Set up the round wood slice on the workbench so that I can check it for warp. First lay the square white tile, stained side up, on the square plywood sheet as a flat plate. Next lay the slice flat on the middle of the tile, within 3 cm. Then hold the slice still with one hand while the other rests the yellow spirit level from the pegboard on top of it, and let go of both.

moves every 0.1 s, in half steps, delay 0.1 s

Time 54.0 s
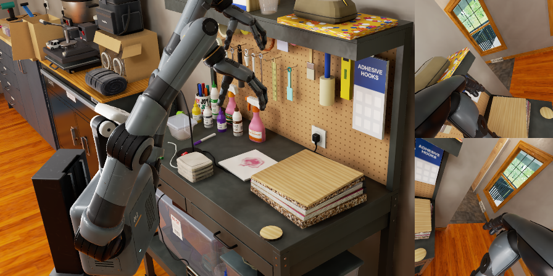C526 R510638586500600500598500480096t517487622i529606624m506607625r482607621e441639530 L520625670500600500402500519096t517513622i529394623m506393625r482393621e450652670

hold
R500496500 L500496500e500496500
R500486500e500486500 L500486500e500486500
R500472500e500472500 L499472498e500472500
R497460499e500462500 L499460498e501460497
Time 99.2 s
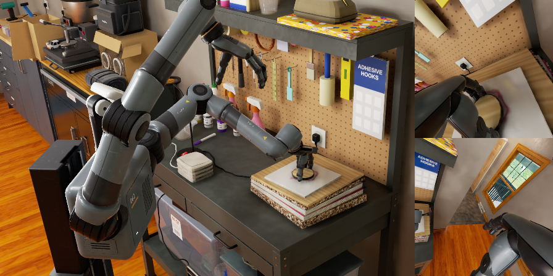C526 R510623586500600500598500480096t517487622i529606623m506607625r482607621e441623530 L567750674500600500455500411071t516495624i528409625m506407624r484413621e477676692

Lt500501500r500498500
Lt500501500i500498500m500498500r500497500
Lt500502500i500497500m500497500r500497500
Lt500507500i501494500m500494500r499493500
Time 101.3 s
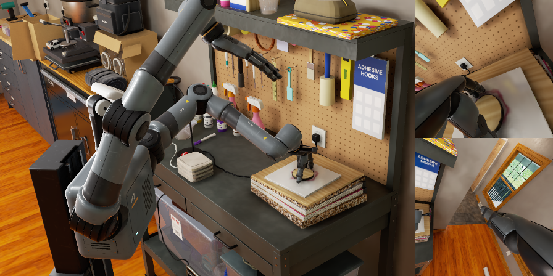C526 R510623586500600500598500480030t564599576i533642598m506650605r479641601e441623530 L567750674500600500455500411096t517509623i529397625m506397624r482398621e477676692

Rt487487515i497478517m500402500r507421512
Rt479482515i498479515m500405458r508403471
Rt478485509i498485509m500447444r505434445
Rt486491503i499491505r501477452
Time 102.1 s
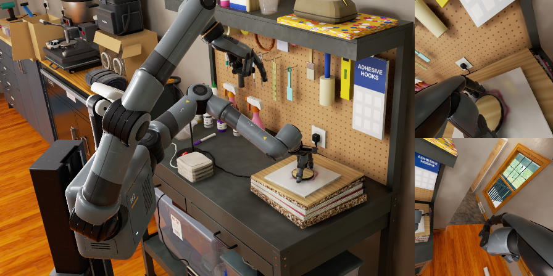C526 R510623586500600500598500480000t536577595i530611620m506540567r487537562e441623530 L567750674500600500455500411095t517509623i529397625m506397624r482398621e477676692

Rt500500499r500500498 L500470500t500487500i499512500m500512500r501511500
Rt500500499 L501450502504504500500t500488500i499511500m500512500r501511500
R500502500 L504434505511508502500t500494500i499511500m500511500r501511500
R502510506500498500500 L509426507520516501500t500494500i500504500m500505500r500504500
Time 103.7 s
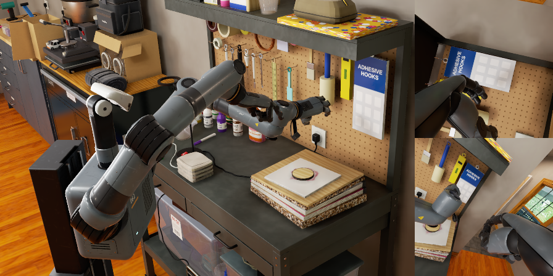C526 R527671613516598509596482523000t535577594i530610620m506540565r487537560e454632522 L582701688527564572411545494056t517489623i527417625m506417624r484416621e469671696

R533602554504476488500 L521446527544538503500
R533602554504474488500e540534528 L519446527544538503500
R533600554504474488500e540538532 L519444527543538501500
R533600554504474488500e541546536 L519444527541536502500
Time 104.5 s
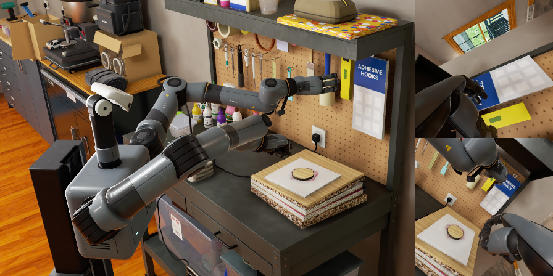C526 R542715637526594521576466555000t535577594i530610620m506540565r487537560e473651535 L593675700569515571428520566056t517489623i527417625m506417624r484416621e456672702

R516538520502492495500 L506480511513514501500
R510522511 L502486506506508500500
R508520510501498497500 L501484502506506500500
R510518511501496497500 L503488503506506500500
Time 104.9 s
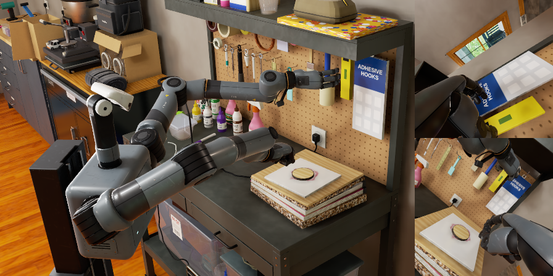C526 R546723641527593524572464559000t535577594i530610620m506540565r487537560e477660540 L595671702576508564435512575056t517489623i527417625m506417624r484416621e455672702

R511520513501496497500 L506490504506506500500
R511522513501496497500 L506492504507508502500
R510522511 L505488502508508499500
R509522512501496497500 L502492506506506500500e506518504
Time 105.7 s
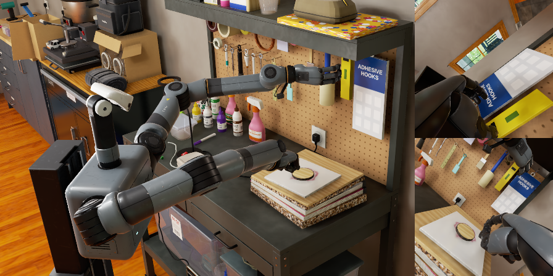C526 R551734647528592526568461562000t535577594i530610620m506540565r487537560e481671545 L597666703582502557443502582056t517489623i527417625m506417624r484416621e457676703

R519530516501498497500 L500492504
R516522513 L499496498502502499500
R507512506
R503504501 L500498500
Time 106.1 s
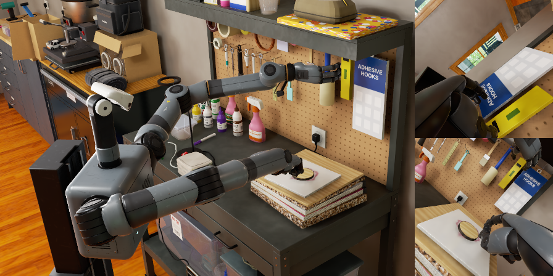C526 R555740651529592527567461563000t535577594i530610620m506540565r487537560e482681549 L597665704584500555445500584056t517489623i527417625m506417624r484416621e458680703

R500500500500500500500
hold
hold
R503506501 L507500506
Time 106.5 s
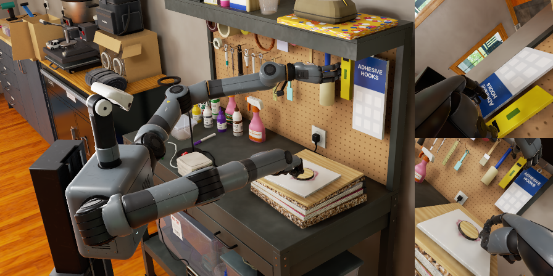C526 R555740651529592527567461563000t535577594i530610620m506540565r487537560e482682549 L597665704584500555445500584056t517489623i527417625m506417624r484416621e458680703

R504516505 L518502513
R509530512 L532504522
R512538515 L543506531
R511540513e498552518 L546506532
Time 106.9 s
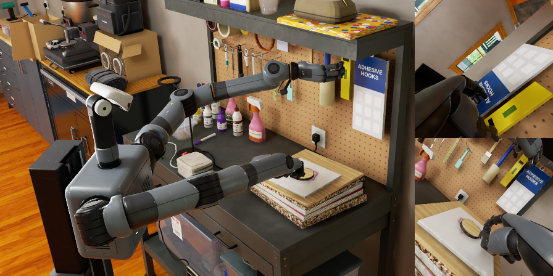C526 R556745653528592527567461563000t535577594i530610620m506540565r487537560e482686551 L602665708584500555445500584056t517489623i527417625m506417624r484416621e463683702

R510536509 L540504528
R506530504 L532502522
R501520502 L524498519
R498514501 L521498516500498500500
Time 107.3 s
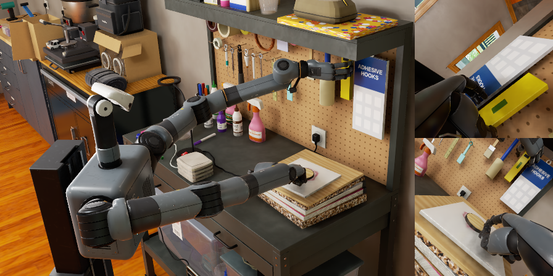C526 R558752654528592527567461563000t535577594i530610620m506540565r487537560e481696555 L611667714584500554446500584056t517489623i527417625m506417624r484416621e474689697

R500512500 L520500514
L516500509
L510500505
R499500498
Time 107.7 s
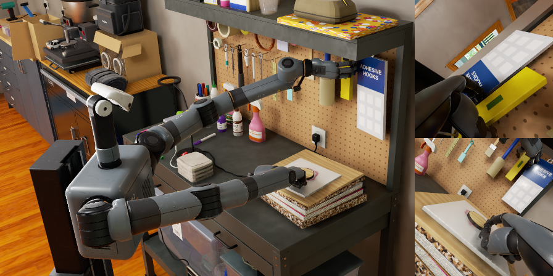C526 R558754655528592527567461563000t535577594i530610620m506540565r487537560e480698556 L615667716584500555445500584056t517489623i527417625m506417624r484416621e481690692

L500498500
Ri500499501
hold
hold
R500502500
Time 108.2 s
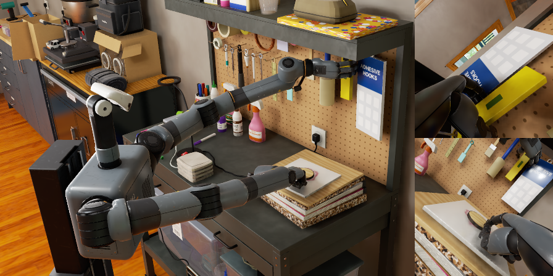C526 R558754654529592527567461563000t535577594i530611621m506540565r487537560e481698555 L615666717583500555445500583056t517489623i527417625m506417624r484416621e482690691

hold
R500502500
Ri500499500
R501502502
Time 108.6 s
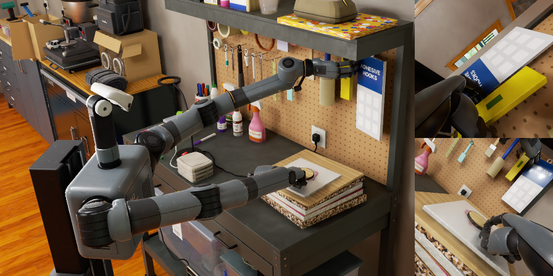C526 R558754654529592527567461563000t535577594i530611621m506540565r487537560e480698555 L615666717583500555445500583056t517489623i527417625m506417624r484416621e482690691

hold
R500502500
hold
Ri500498501
hold
Lt500498500i500501500m500502500r500502500
R500502500 Lt500495500i500504500m500505500r500505500
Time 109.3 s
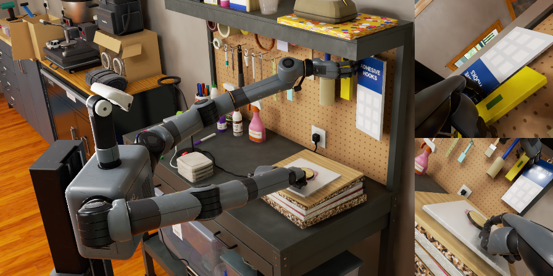C526 R558755655529592527567460563000t535577594i530611620m506540565r487537560e480698556 L615666717583500555445500583056t517489623i527417625m506417624r484416621e482690691

hold
Lt500495500i500505500m500505500r500505500
R500504500 Lt500496500i500505500m500505500r500505500
Ri500497501 Lt500496500i499506500m500505500r500505500
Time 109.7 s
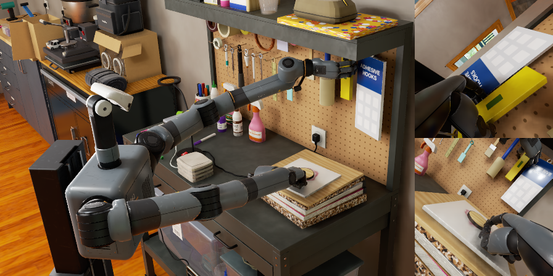C526 R558755655529592527567460563000t535577594i530611620m506540565r487537560e480698556 L615666717583500555445500583045t517484624i526422625m506423625r485422621e482690691

Li499506500m500501500r500506500
Lt500498500i500502500m500501500r501506500
Lt501488498i500506499m500503499r500502499
Lt502477495i499511497m500506498r500504499
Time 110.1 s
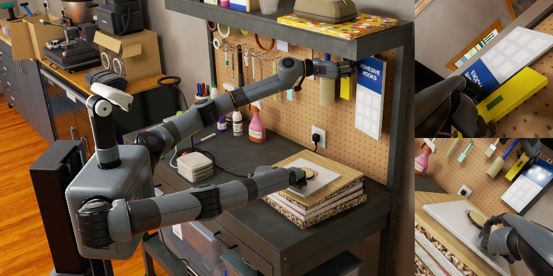C526 R558755655529592527567460563000t535577594i530611620m506540565r487537560e480699556 L615666717583500555445500583043t517484624i526426625m506425625r485426622e482690691

Lt502472493i499514496m500507498
Lt502474494
R501504502i500496501 Lt502473494i499515497m500508499
Lm500508498
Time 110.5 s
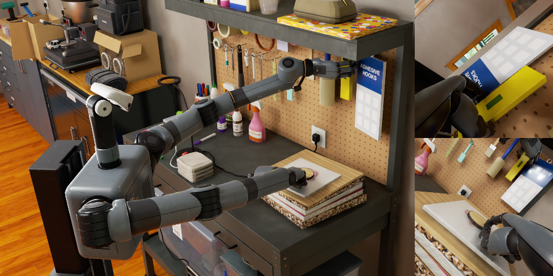C526 R558755655529592527567460563000t535577594i530611620m506540565r487537560e480699556 L615666717583500555445500583040t517482623i526426624m506426624r485426621e482690691

Lt502473493
R499504498
L500498500
Ri500496502 L498494501
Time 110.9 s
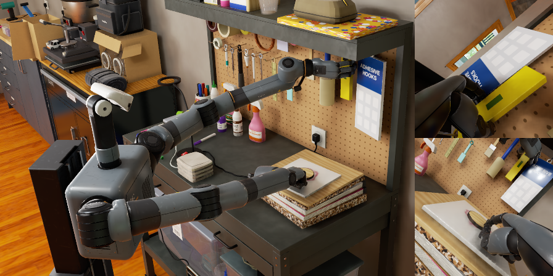C526 R558755655529592527567460563000t535577594i530610620m506540565r487537560e480699556 L615666717583500555445500583039t517482624i526426625m506426624r485426621e482690691

R500504500 L494492496
L488492492
L481494488
L475496484
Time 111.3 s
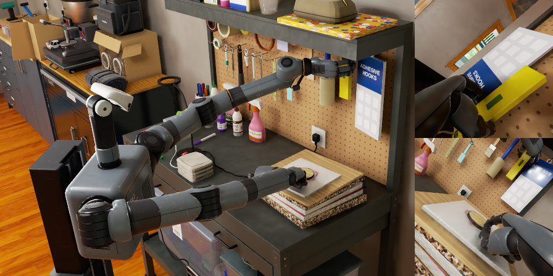C526 R559755655529592528567460563000t535577594i530610620m506540565r487537560e480699556 L613665715583500555445500583039t517482623i526426625m506426624r485426621e480690692

L472498481
L472498481
L475498484
L480494486
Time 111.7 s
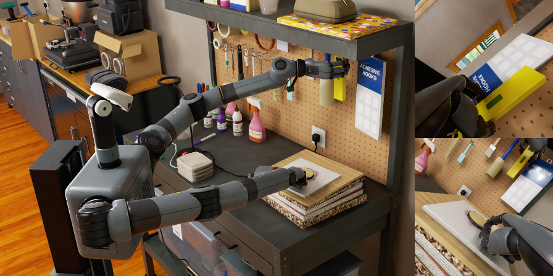C526 R558755655529592528567460563000t535577594i530610620m506540565r487537560e480699556 L607665711583500555445500583039t517481623i526426625m506426624r485426621e472687698

Ri500495502 L485490488
L488488492
L486488490
L482490487
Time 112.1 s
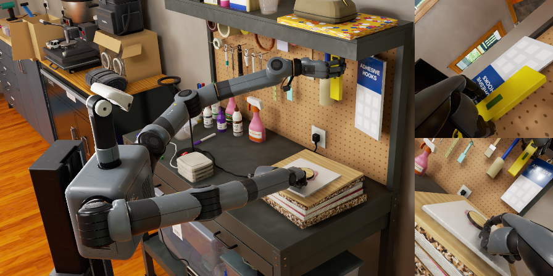C526 R559755655529592528567460563000t535577594i530610621m506540565r487537560e480699556 L603662709583500555445500583039t517481623i526426625m506426624r485426621e467684700

L474496482501502502500
L466502476498502505500
L466520472491504516500
L471540473485506529500
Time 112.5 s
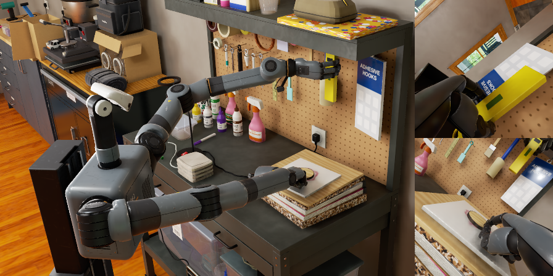C526 R559755655529592528567460563000t535577594i530610621m506540565r487537560e480699556 L597663705584504554446500584039t517481623i526426625m506426624r485426621e460679702

L476556475480506539500
L476564477478506544500
Ri500495501 L477564479477506547500
L477564479479506546500
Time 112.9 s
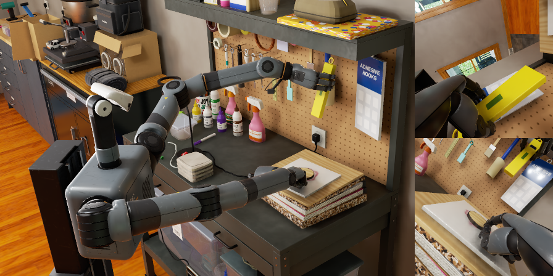C526 R559755655529592528567460563000t535577594i530610621m506540565r487537560e480699556 L590676699580536548450496586039t517481623i526426625m506426624r485426621e457675702

L478564476478506544500
L480566475476508545500
Ri499494502 L481564477476508545500
L478566476478506544500
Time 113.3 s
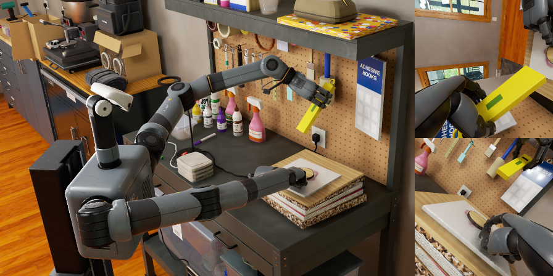C526 R559755655529592528567460563000t535577594i530610620m506540565r487537560e480699556 L585691694565568535456495590039t517481623i526426625m506426624r485426621e461677701

L478566476478506544500
L481566477478506544500
L481568477477506547500
L483570477478506544500
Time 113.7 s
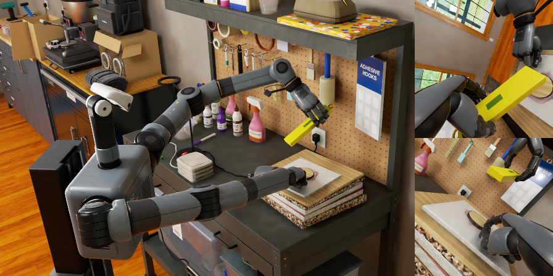C526 R559755655529592527567460563000t535577594i530610620m506540565r487537560e480699556 L579707688539590520462496593039t517481623i526426625m506426624r485426621e470681698

L483570477478506544500
Ri499494503 L483570477478506544500
L485568478483504536500
L491566482489504523500
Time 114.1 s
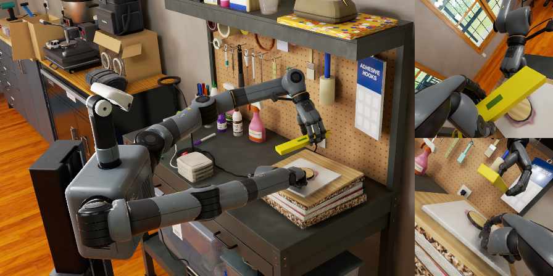C526 R559755655529592528567460563000t535577594i530610621m506540565r487537560e480699556 L574722683508600503468499595039t517481623i526426625m506426624r485426621e482687691

L497564486496502512500
Ri500495502 L504562488
Ri500495501 L505552490
R499504498i500496501 L504536492
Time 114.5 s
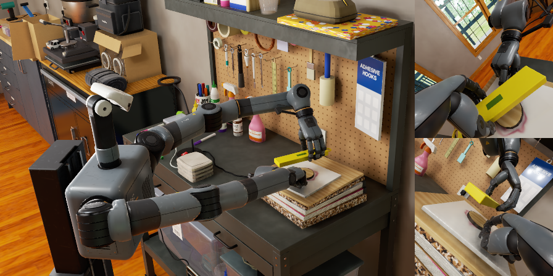C526 R559755655529592528567460563000t535577594i529610621m506540565r487537560e480699556 L573736679500600500469500595039t517481623i526426625m506426624r485426621e485694688

L502520495
Ri500495502
hold
hold
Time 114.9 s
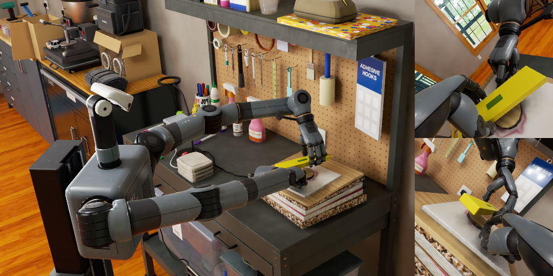C526 R558755655529592528567460563000t535577594i530610621m506540565r487537560e480699556 L573740678500600500469500595039t517481623i526426625m506426624r485426621e485696688

L500504500
Ri500495501 L501510497
R500506500 L502516495502502499500
L502520495502504499500
R499504498 L501522497
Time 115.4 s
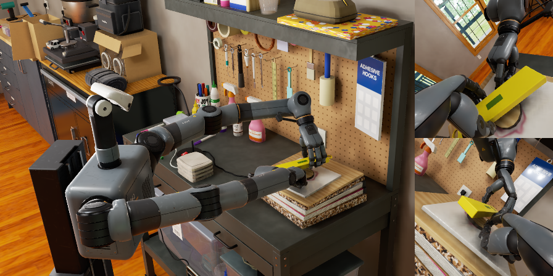C526 R559755655529592528567460563000t535577594i529610620m506540565r487537560e480699556 L574742678500600501469499595039t517481623i526426625m506426624r485426621e485696688

L502520499
L502514499
L500510500
hold
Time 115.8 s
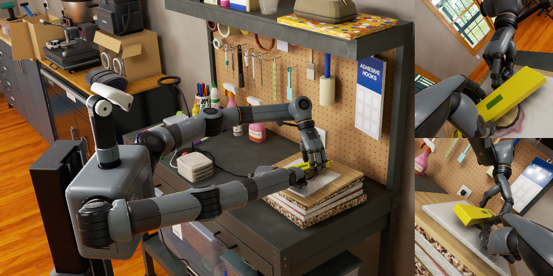C526 R559755655529592528567460563000t535577594i530610620m506540565r487537560e480699556 L574746678500600501470499596039t517481623i526426625m506426624r485426621e486698688

Ri500495502
hold
hold
R500506500 L499500498
L500506500
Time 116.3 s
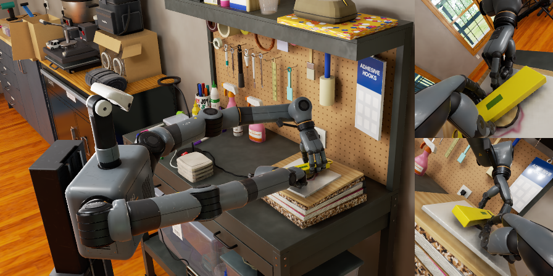C526 R559755655529592528567460563000t535577594i530610620m506540565r487537560e480699556 L574747678501600501470499596039t517481623i526426625m506426624r485426621e486698688

R497504499 L500508500
L502510499
R500506500 L501500502
L501500502
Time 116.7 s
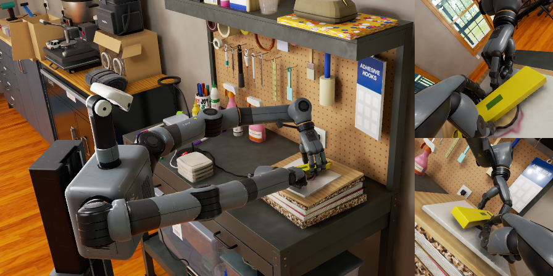C526 R558755655529592527567460563000t535577594i530610620m506540565r487537560e480699556 L574747678501600501470499596039t517482623i526426625m506426624r485426621e485699688

Ri500495502 L502500499
hold
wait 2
Lt501482496i499510498m500505499r500503499
Lt500496500i500502500m500501500r500501500
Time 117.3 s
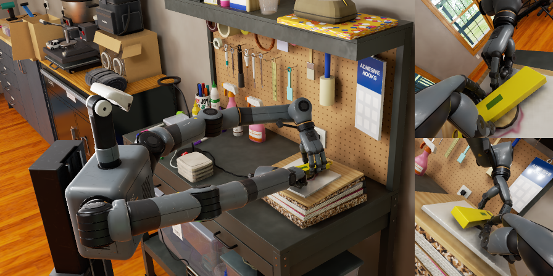C526 R559755655529592528567460563000t535577594i530610621m506540565r487537560e480699556 L574747678501600501470499596039t517482623i526426625m506426624r485426621e485699688

Lt500501500i500499500m500499500r500499500
Lt500501500i500498500m500498500r500498500
Ri500496502 Lt500501500i500498500m500498500r500497500
Lt500501500i500498500m500497500r500497500
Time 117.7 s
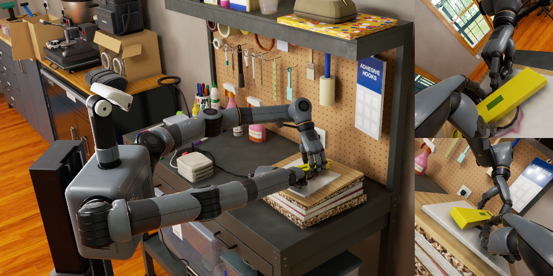C526 R559755655529592528567460563000t535577594i530610621m506540565r487537560e480699556 L574747678501600501470499596043t517484624i526424625m506424625r485425621e485699688

L502502499t500506500i501494500m500494500r499494500
Lt500509500i501491500m500491500r499491500
Ri500497501 Lt500507500
Li500495500
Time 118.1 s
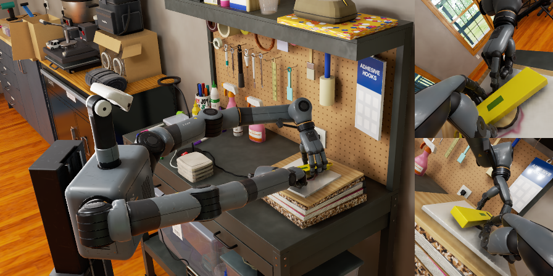C526 R559755655529592528567460563000t535577594i530610621m506540565r487537560e480699556 L574747677500600501470499596055t517489624i527418625m506418625r484418621e486699688

hold
R499504498i500496501
Li500501500
R500506500
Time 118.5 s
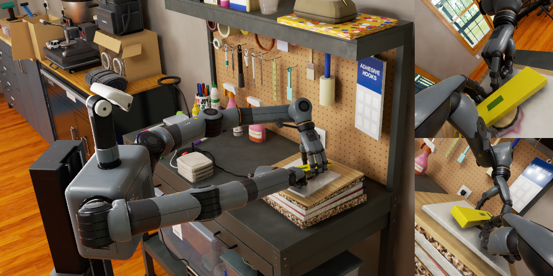C526 R559755655529592528567460563000t535577594i530610621m506540565r487537560e480699556 L574747677500600501470499596063t517493624i527414625m506414625r484414621e486699688

Ri500495502 L500500500502500499500
hold
hold
R500504500 L501496502
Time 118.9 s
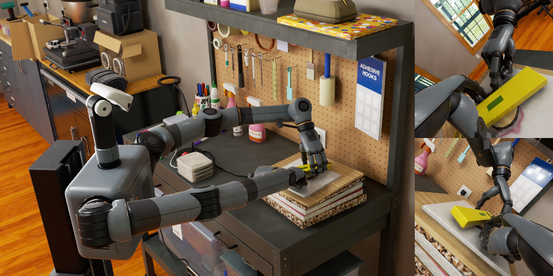C526 R559755655529592528567460563000t535577594i530610621m506540565r487537560e480699556 L574747677501600502470498595062t517493624i527415625m506414625r484414621e485699688

L501490502
R497500499 L499480498
R497496497 L497470497
R495488493 L489456493
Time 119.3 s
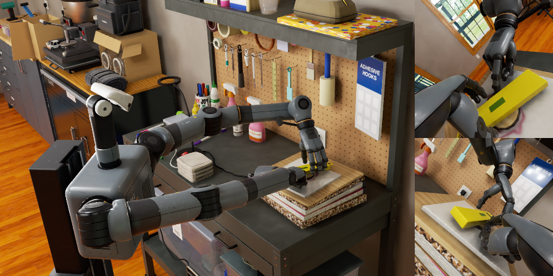C526 R558754655529592527567460563000t535577594i529610621m506540565r487537560e480699556 L574744677501600502470498596062t517493624i527415625m506414625r484414621e485697688

R490478489 L481444488
R479466482i500499500e512450468 L472432481
R470458471i500503499e512432457 L466426476
R459452460i500504498e508418448 L466432476
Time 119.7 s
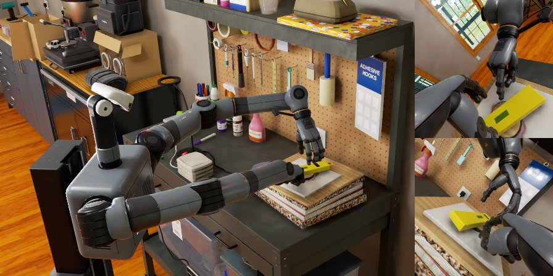C526 R556749652529592527567461563000t535577594i529606622m506540565r487537560e482692552 L569732675501600502470498595062t517493624i527415625m506414625r484414621e481692692

R451452454e501412444 L472444481498500501500
R452458456e496424448 L480460486
R458466460e493442452 L488476492
R470476471 L497490497
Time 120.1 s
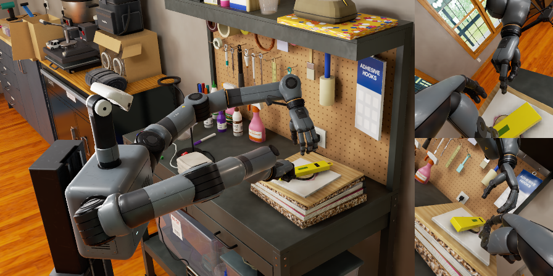C526 R546739643530592527567460563000t535577594i529610620m506540565r487537560e482674541 L563721671501600502470498595062t517493624i527415625m506414625r484414621e475686696

R480484482
R490492491
hold
hold
